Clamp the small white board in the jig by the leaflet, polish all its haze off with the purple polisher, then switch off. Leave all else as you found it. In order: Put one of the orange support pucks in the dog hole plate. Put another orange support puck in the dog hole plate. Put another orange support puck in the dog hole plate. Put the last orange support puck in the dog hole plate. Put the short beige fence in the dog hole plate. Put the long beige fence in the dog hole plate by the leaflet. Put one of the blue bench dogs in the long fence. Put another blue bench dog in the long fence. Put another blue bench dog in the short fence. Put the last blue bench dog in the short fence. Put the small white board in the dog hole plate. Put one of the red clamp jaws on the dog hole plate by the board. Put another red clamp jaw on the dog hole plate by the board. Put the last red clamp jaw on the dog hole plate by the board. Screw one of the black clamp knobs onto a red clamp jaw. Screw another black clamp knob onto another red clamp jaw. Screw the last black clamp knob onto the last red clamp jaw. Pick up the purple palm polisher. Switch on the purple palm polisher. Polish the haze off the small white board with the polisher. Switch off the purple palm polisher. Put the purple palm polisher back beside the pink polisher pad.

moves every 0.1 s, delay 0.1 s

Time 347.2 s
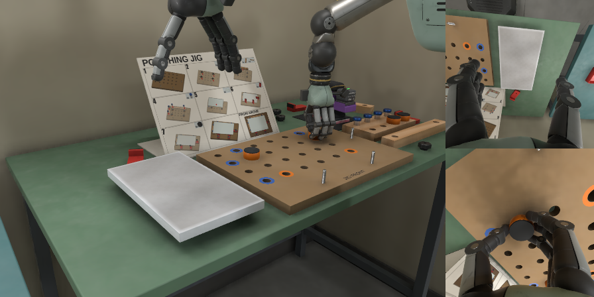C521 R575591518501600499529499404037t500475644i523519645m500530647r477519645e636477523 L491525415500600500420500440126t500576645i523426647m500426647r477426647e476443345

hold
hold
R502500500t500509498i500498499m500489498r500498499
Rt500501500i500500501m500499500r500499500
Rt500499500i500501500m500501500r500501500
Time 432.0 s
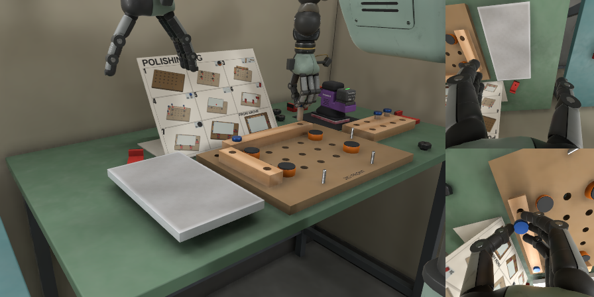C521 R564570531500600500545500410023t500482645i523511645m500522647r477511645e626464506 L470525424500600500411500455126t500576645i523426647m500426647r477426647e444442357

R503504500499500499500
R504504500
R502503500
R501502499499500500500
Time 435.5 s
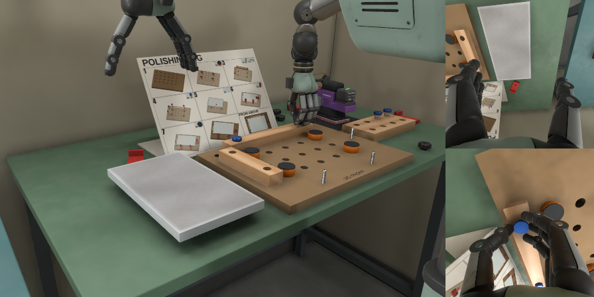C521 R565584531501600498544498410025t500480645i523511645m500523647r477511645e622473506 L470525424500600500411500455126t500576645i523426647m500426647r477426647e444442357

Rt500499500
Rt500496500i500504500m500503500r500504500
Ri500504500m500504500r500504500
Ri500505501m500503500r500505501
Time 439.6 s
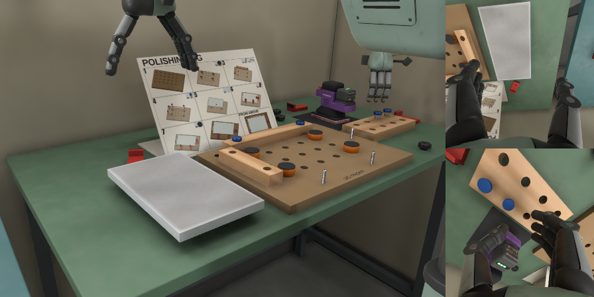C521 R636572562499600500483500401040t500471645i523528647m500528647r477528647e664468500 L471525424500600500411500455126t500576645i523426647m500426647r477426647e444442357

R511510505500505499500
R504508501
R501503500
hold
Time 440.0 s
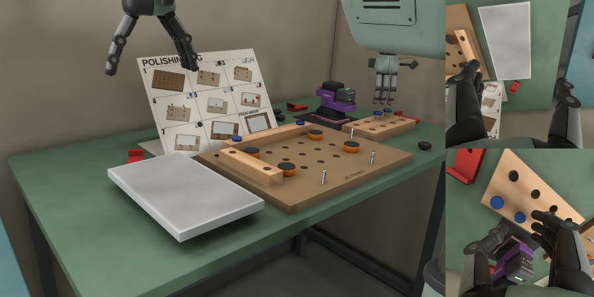C521 R641575565500600500477500403040t500471645i523528647m500528647r477528647e662470501 L471525424500600500411500455126t500576645i523426647m500426647r477426647e444442357

hold
hold
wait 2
R499499498
hold
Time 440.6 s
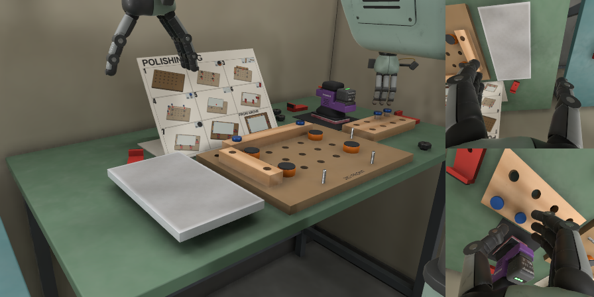C521 R641575565500600500478500403040t500471645i523528647m500528647r477528647e662470501 L471525424500600500411500455126t500576645i523426647m500426647r477426647e444442357

hold
R500500499
R499508500500501500500
R498516500
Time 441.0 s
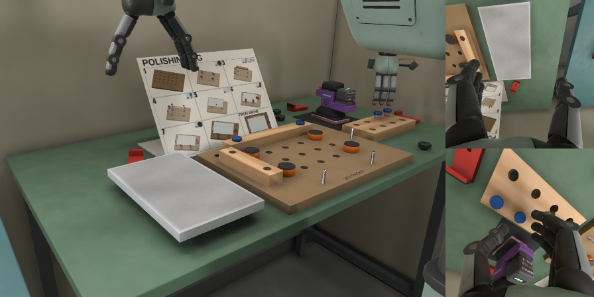C521 R640578565500600500477500403040t500471645i523528647m500528647r477528647e661471501 L471525424500600500411500455126t500576645i523426647m500426647r477426647e444442357

R499519499
R500517499
R500514499501500501500
R500510499
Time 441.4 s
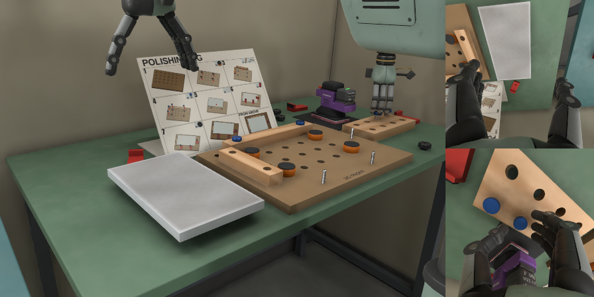C521 R640585565499600500477500403040t500471645i523528647m500528647r477528647e659475502 L471525424500600500411500455126t500576645i523426647m500426647r477426647e444442357

R501506498
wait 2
Rt500502500i500498500m500498500r500498500
Rt500506500i500495500m500495500r500495500
Rt500509500i500491500m500491500r500491500
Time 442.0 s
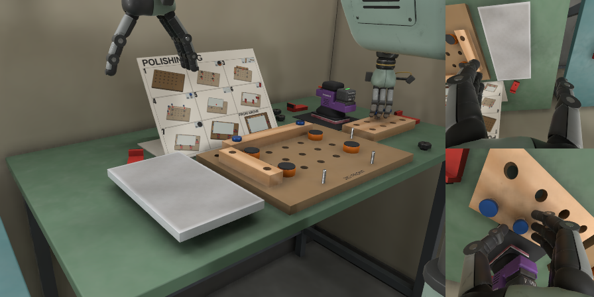C521 R640586565499600500477500403037t500472645i523527647m500526647r477526647e659477502 L471525424500600500411500455126t500576645i523426647m500426647r477426647e444442357

Rt500511500i500489500m500489500r500489500
Rt500505499i500498500m500498500r500498500
Rt500501500i500499500m500499500r500499500
Ri500498500m500500499r500498500
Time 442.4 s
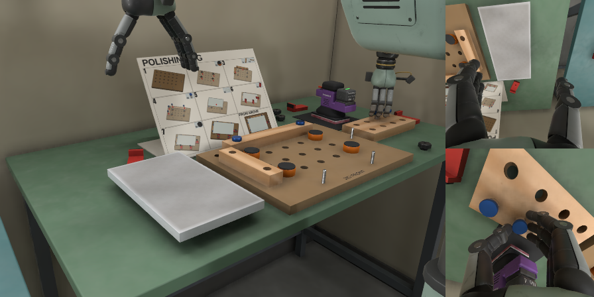C521 R640586565499600500477500403025t500479645i523519647m500522647r477519647e659477502 L471525424500600500411500455126t500576645i523426647m500426647r477426647e444442357

Rt500505499m500496499
Rt500511496i500494498m500493498r500494498
Rt500517494i500493497m500490497r500493497
Rt500516494i500493498m500489497r500493498
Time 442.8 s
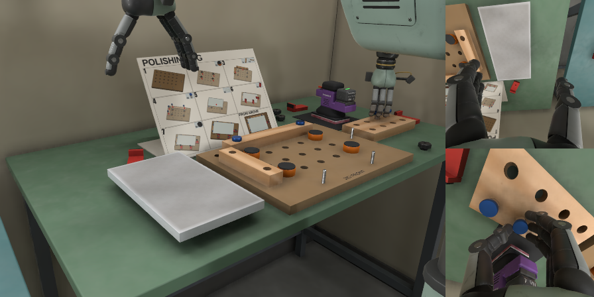C521 R640586565499600500477500403023t500481645i523516646m500522647r477516646e659477502 L471525424500600500411500455126t500576645i523426647m500426647r477426647e444442357

R500495499m500486496
R500480499t500511496i500497499m500483495r500497499
R499462497500498500500i500498499m500481494r500498499
R493452489500493500500t500509497
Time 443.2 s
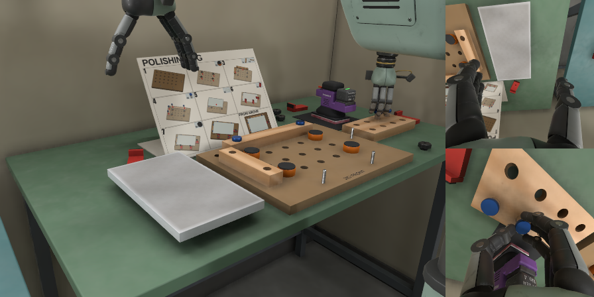C521 R640581565499600501477500403022t500485644i523510644m500525648r477510644e662472501 L471525424500600500411500455126t500576645i523426647m500426647r477426647e444442357

R484453480500488499500m500482495e515471494
R471470466500486499500t500509497i500500501r500500501e512479494
R461490455500486500500t500509497e509490495
R455498450500486500500t500508497i500501501m500484495r500501501
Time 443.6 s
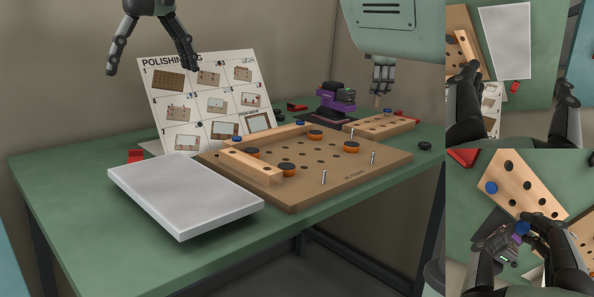C521 R630566555500600501494501400022t500484644i523509644m500524648r477509644e669463498 L471524424500600500411500455126t500576645i523426647m500426647r477426647e444442357

R457500451499487500500t500507497m500487496
R456499451499487500500t500506498i500502500r500502500
R455500450499487500500t500504499m500488497
R456499449500487500500i500502501r500502501e481497508
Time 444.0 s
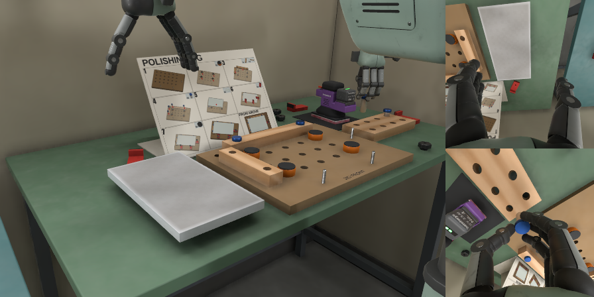C521 R611565533500600501514501401023t500484644i523511645m500524648r477510645e667462499 L471525424500600500411500455126t500576645i523426647m500426647r477426647e444442357

R456499450500487500500m500486496e475496510
R456499451499487500500t500506498e470498511
R456500450499487500500t500506498m500489497e463500512
R456499450500487500500e459501511
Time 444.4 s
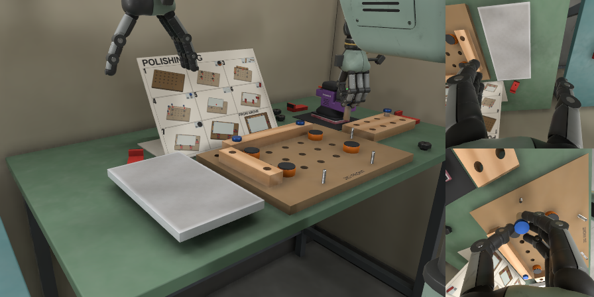C521 R591566512500600500533500406023t500482645i523512646m500523648r477512646e655461503 L471525424500600500411500455126t500576645i523426647m500426647r477426647e444442357

R455499449500486501500t500504498i500501500m500490497r500501500e452500509
R456501450499486500500t500504499
R456499451499487500500t500503499m500491497
R457499450500487501500t500505499m500489497
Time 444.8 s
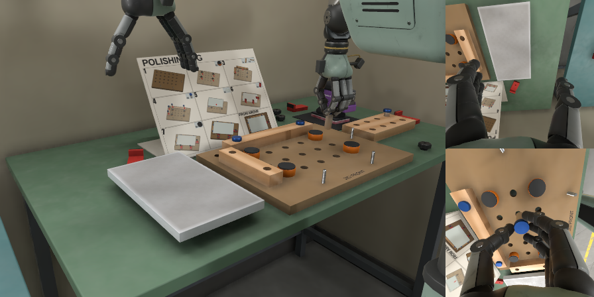C521 R571566491500600500552500415023t500482645i523513646m500523648r477513646e633462506 L470525424500600500411500455126t500576645i523426647m500426647r477426647e444442357

R456500449500487501500t500507498i500499500m500488497r500499500
R456501450500487500500t500508497e437502491
R457503451500487500500
R457504451500487501500m500490497
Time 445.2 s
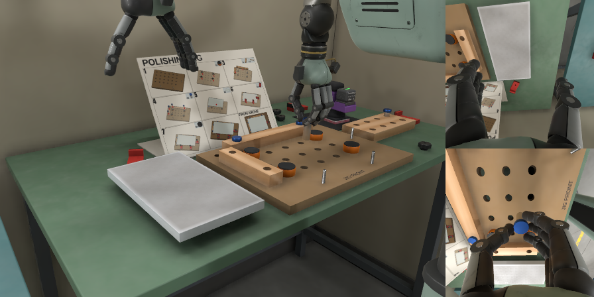C521 R550566467500600500569500428023t500482645i523512646m500522648r477512646e605463502 L470525424500600500411500455126t500576645i523426647m500426647r477426647e444442357

R459505452499487501500t500506498
R465504459500489500500i500501500m500490497
R472503467500491500500t500505499r500501500
R479502475500493501500
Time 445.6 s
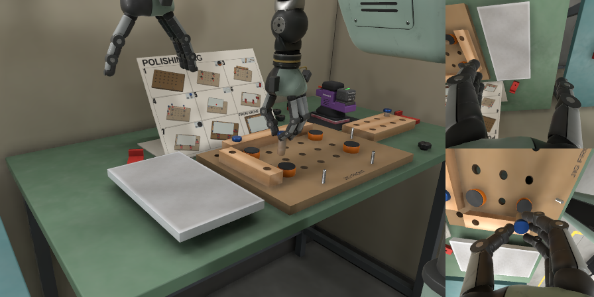C521 R535568450500600500580500440023t500482645i523512646m500522648r477512646e584467492 L470525424500600500411500455126t500576645i523426647m500426647r477426647e444442358

R486502482500495501500
R493501490
R498500496t500505498m500491497
hold
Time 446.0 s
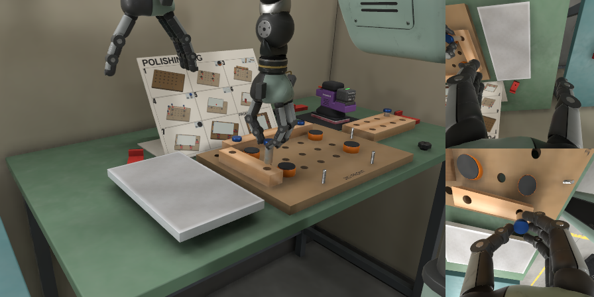C521 R529569444500600500583500444023t500481646i523513646m500522648r477513646e579468488 L470525424500600500411500455126t500576645i523426647m500426647r477426647e444442358

R501499499
Rm500490497
Rt500507498m500489497
Rt500508498i500499500r500499500
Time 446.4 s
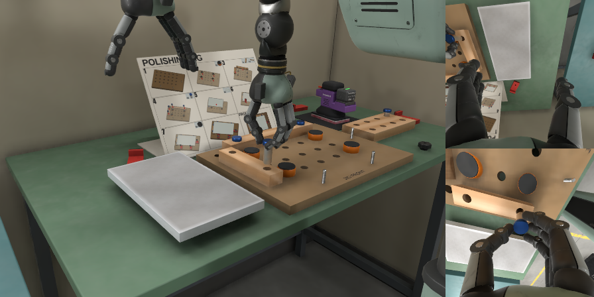C521 R528569443499600500583501444023t500481645i523513646m500522648r477513646e578468488 L470525424500600500411500455126t500576645i523426647m500426647r477426647e444442358

hold
R503499500
R504500501t500507498m500490497
Rt500505498i500501500r500501500
Rt500504498m500491497
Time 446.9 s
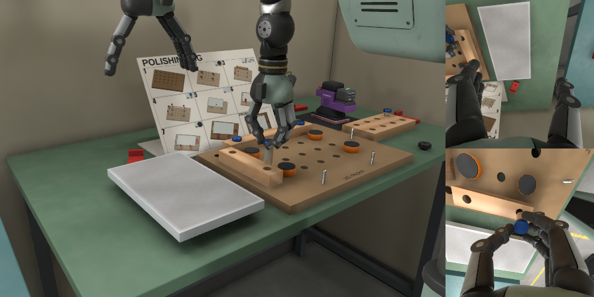C521 R529570444499600500583501444023t500481646i523513646m500522648r477513646e579468489 L470525424500600500411500455126t500576645i523426647m500426647r477426647e444442358

R501499499t500503499i500502501m500492498r500502501
hold
R501500500t500507498i500499500m500490497r500499500
R501502500499500500500i500499499r500499499
R502503501
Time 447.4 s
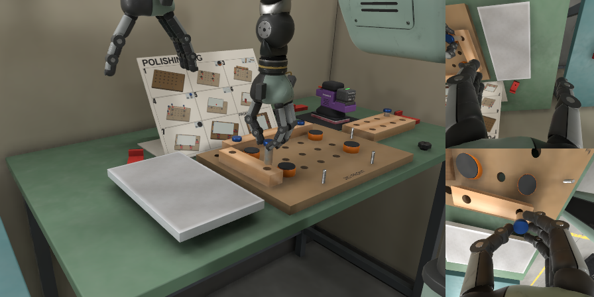C521 R529570444500600500583500444023t500481646i523513646m500522648r477513646e579469489 L470525424500600500411500455126t500576645i523426647m500426647r477426647e444442358

R502503501t500506498m500491498
R501503501500500500500t500505498i500501500r500501500
R501504501t500506498m500490497
R501503501
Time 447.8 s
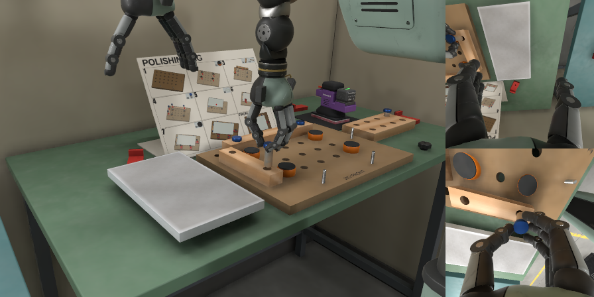C521 R529572444500600499583500444023t500481645i523513645m500522648r477513645e579470489 L470525424500600500411500455126t500576645i523426647m500426647r477426647e444442358

R501502500t500507498i500499500m500489497r500499500
R501502499t500508497
R501502498
R501502499
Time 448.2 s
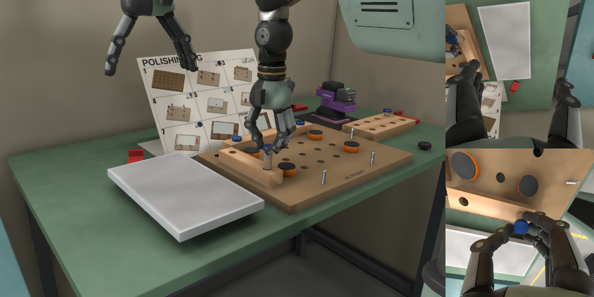C521 R529573444500600499583500444023t500481645i523513645m500522648r477512645e579471489 L470525424500600500411500455126t500576645i523426647m500426647r477426647e444442358

R501502499t500507498m500490497
R502503500
R502504500
R501505500t500506498
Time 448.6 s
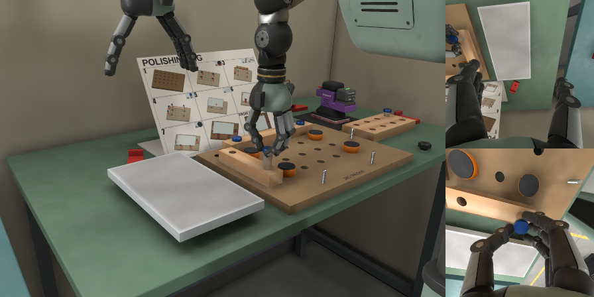C521 R529575444500600499583500445023t500482645i523512645m500522648r477512645e579472489 L470525424500600500411500455126t500576645i523426647m500426647r477426647e444442358

R501505499
R501504499t500505498i500501500r500501500e499500499
R502503499m500491497e497499498
R502503500
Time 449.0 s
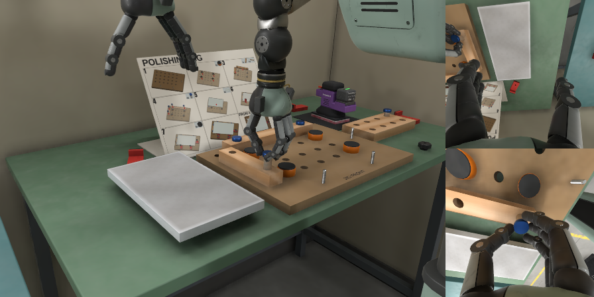C521 R529577444500600499583500444023t500481645i523513645m500522648r477513645e578472488 L470525424500600500411500455126t500576645i523426647m500426647r477426647e444442358

R502503500t500506498m500489497
R502503500499500500500t500508498i500499500r500499500
R502503500t500510496i500498499m500488496r500498499
R502503500
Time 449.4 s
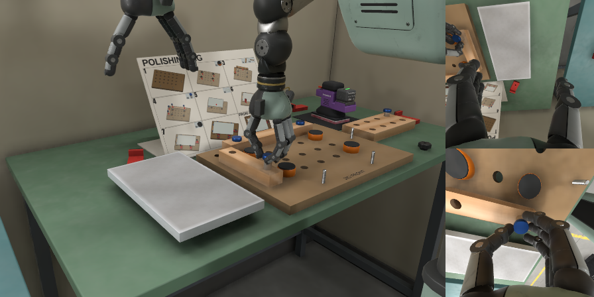C521 R529579444500600498583499444023t500481645i523513645m500522648r477513645e579473488 L470525424500600500411500455126t500576645i523426647m500426647r477426647e444442358

R502503499t500509497
R501503499m500487496
R501503499t500509497i500499500m500486496r500499500
R502504499
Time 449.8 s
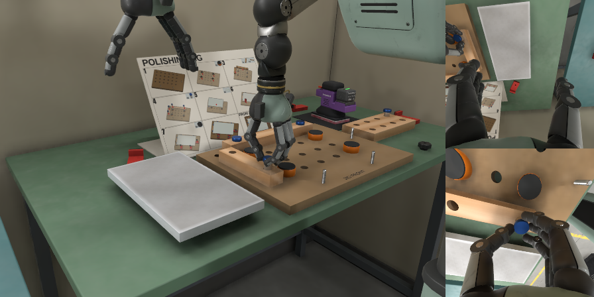C521 R529580444500600498583499445023t500482645i523512645m500522648r477511645e578475488 L470525424500600500411500455126t500576645i523426647m500426647r477426647e444442358

R502504500
R501504500
R501505500t500508497m500487496
R501505500m500488496
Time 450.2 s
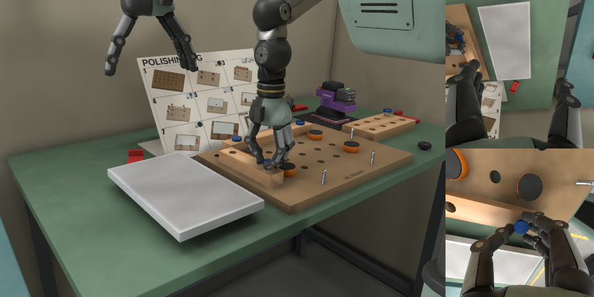C521 R529583444500600498583499445023t500482645i523511645m500522648r477510645e578476488 L470525424500600500411500455126t500576645i523426647m500426647r477426647e444442358

Rt500507498i500501501r500501501
R501499499
Rm500488497
hold
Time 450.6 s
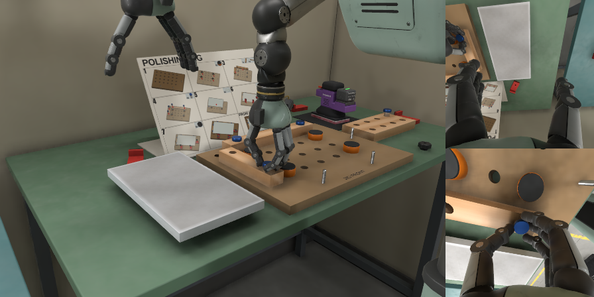C521 R529583444500600498583499445023t500482645i523512645m500522647r477511645e578476488 L470525424500600500411500455126t500576645i523426647m500426647r477426647e444442358

R502499500
hold
Rm500487496
Rt500506498m500490497
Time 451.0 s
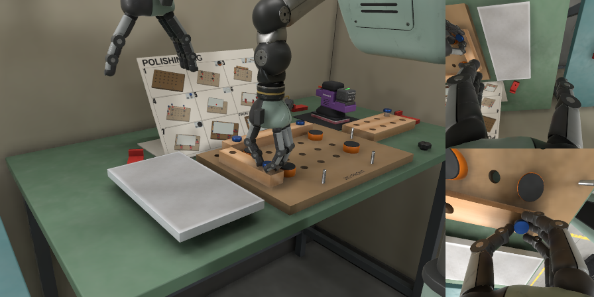C521 R529583444500600498583499445023t500482645i523512646m500522648r477512646e578476488 L470525424500600500411500455126t500576645i523426647m500426647r477426647e444442358

Rt500502499m500497499
Rt500499500m500501500
Ri500501500r500501500
Rt500499500i500502500m500501500r500502500
Rt500499500m500501500
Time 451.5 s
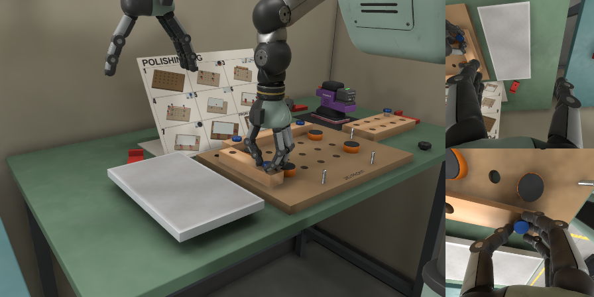C521 R529583444500600498583499445026t500480645i523512646m500524648r477512646e578476488 L470525424500600500411500455126t500576645i523426647m500426647r477426647e444442358

Rt500497500i500504500m500503500r500504500
Rt500495500i500508501m500504500r500508501
Rt500496500i500508501m500503499r500508501
Rm500501499
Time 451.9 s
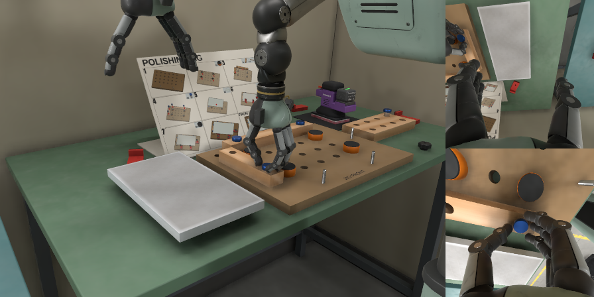C521 R529583444500600498583499445033t500477645i523519646m500527648r477519646e578476488 L470525424500600500411500455126t500576645i523426647m500426647r477426647e444442358

Rm500499499r500504500
Ri500502500m500498499r500502500
R501498499m500497500
R502492499m500497500
R504486499t500503499i500498500m500499500r500499500
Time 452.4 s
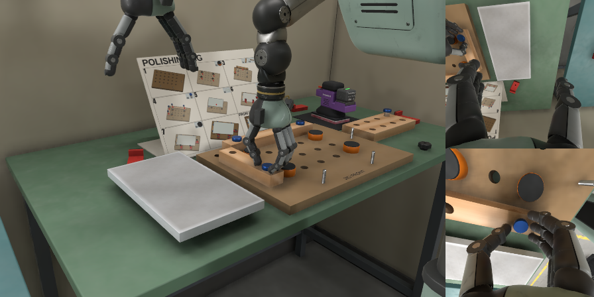C521 R529582444500600498583499445031t500476645i523522646m500525647r477522646e578476488 L470525424500600500411500455126t500576645i523426647m500426647r477426647e444442358

R504488499t500506499i500495500m500497500r500495500
R502495499t500510500i500491500m500494500r500492500
Rt500507500i500490500m500490500r500490500
Ri500495500m500489500r500495500
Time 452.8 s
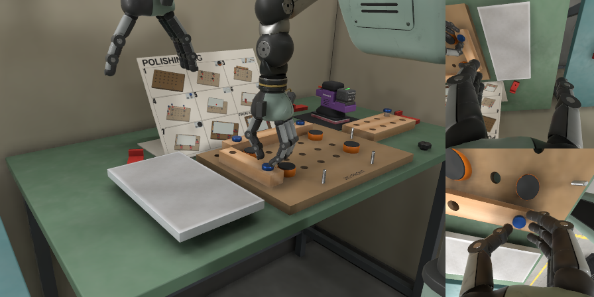C521 R530579444500600498583499444019t500483645i523515647m500519647r477516646e579474489 L470525424500600500411500455126t500576645i523426647m500426647r477426647e444442358

Rt500505500i500496500m500495500r500495500
Rm500495500
Rt500504498i500498499m500499499
Rt500501500i500499500m500499500r500499500
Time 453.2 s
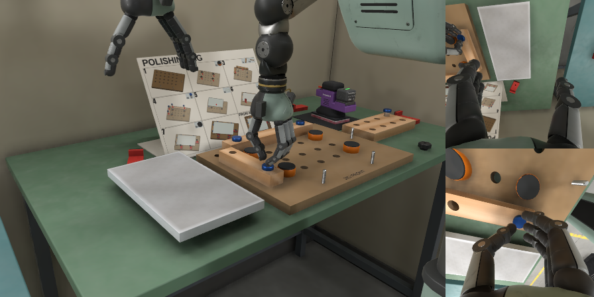C521 R530579444500600498583499445008t500487645i523512646m500513647r477511646e579474489 L470525424500600500411500455126t500576645i523426647m500426647r477426647e444442358

R501503500m500498500
R501506500
R501506500
R501504500
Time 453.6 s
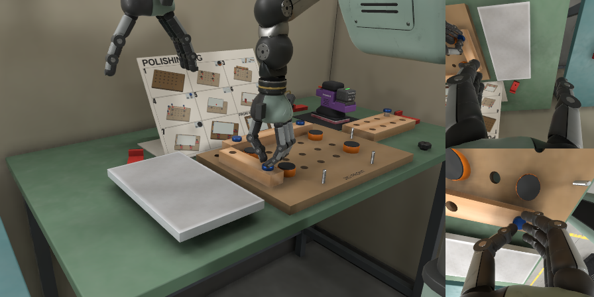C521 R530581444500600498583499445006t500487645i523511647m500511646r477511646e579475488 L470525424500600500411500455126t500576645i523426647m500426647r477426647e444442358

R501503500
R502501501t500498500i500502500m500503501r500502500
R508491507501504500500t500494500i500505500m500508501r500506500
R516482516501510500500t500490500i500509500m500513501r500509500
